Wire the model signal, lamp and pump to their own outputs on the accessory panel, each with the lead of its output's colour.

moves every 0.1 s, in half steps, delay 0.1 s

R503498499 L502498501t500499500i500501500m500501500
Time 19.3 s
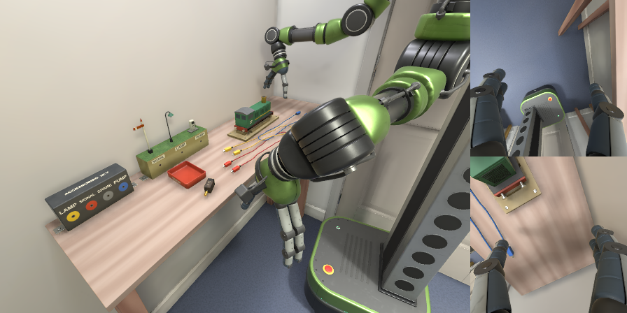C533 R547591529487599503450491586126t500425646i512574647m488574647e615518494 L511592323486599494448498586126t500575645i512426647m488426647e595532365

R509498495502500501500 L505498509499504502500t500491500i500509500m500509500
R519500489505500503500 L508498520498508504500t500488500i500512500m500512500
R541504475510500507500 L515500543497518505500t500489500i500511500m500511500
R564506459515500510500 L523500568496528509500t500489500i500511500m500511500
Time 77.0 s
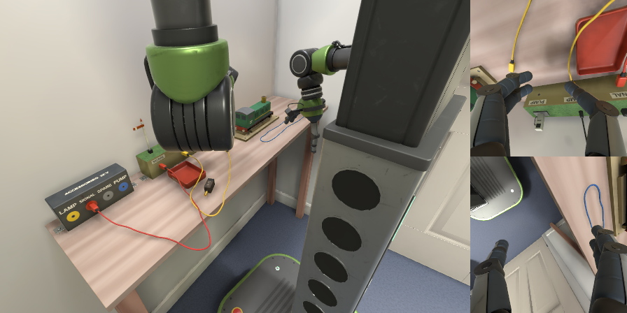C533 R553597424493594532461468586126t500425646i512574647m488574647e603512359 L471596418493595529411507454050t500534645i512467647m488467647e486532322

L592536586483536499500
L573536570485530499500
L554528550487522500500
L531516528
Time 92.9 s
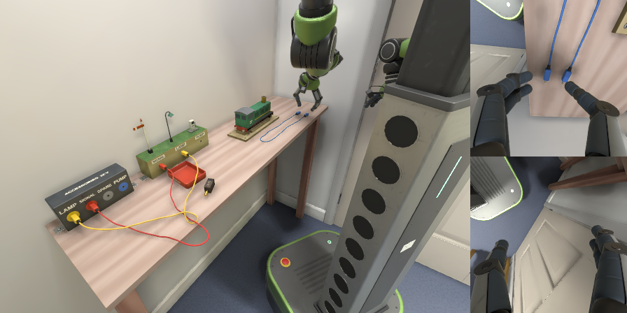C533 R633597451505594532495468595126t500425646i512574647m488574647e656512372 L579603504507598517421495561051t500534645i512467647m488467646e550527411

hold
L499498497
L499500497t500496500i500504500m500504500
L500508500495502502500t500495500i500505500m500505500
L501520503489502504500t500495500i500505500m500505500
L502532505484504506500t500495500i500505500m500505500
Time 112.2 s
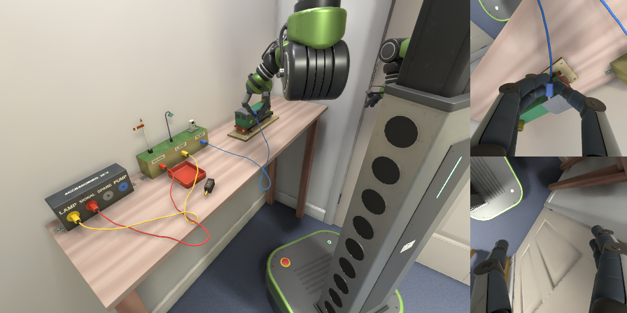C533 R633597451505594533495468594126t500425646i512574647m488574647e656512372 L514586449491598519401494487006t500515644i512493646m488490646e534528356

L388492409486454507500
L387492411488454507500
L387492411488454507500
L387492408489454510500
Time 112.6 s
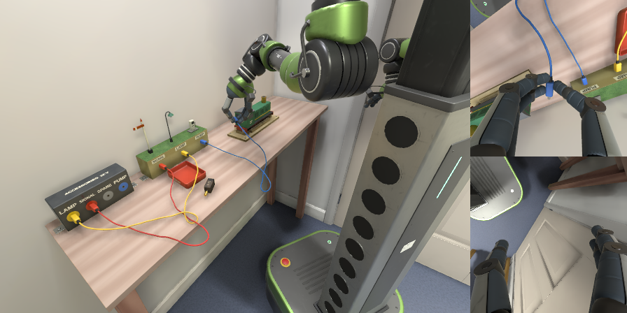C533 R633597451505594533495468594126t500425646i512574647m488574647e656512372 L498585436486599510406491466006t500515644i512493646m488490646e543527353

L387492408490454511500
L387494408490456511500
L389500407491460509500
L392506406492466507500
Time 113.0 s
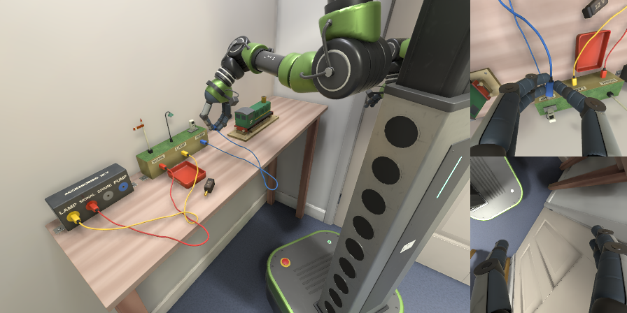C533 R633597451505594533495468594126t500425646i512574647m488574647e656512372 L478584419480598500420484442006t500515644i512493646m488490646e551527358

L397518400496476503500
L401526397498486499500
L402534394500494496500
L403538392501498494500
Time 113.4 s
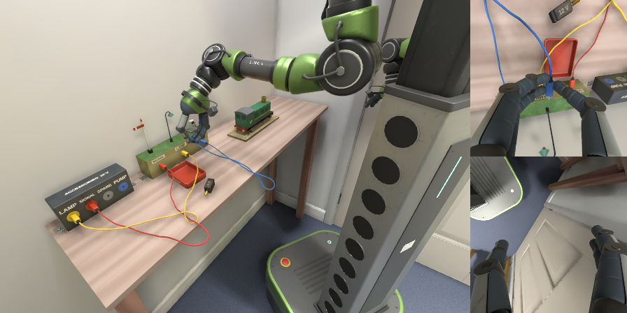C533 R633597451505594533495468594126t500425646i512574647m488574647e656512372 L462587404480598496429483432006t500515644i512493646m488490646e556529368

L406540391502500492500
L406540391503500490500
L406540391503502490500
L406540391503500490500
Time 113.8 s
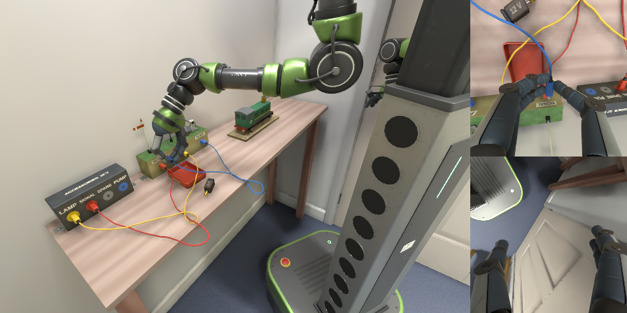C533 R633597451505594533495468594126t500425646i512574647m488574647e656512372 L447593387486599497428488431006t500515644i512493646m488490646e552531378

L408542396504500491500
L412542405503496490500
L425544429503490488500
L442542455503484488500
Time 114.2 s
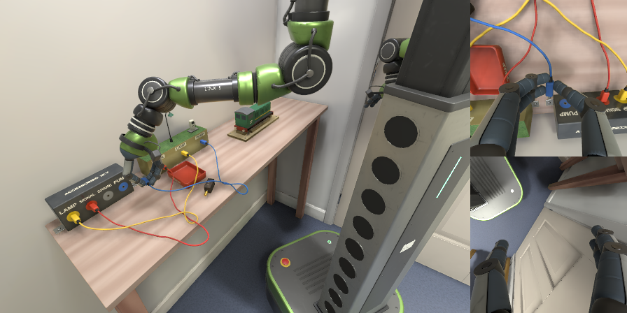C533 R632597451505594533495468594126t500425646i512574647m488574647e656512372 L433600371492600500428494430006t500515644i512493646m488490646e537532383

L461536479503484488500
L477526493502486492500
L488516501501490494500
L496506503499494497500
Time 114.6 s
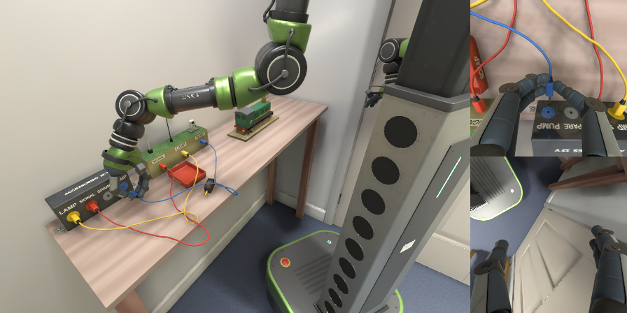C533 R632597451505594533495468594126t500425646i512574647m488574647e656512372 L427606367498600501434499425006t500515644i512493646m488490646e524532383

hold
hold
hold
hold
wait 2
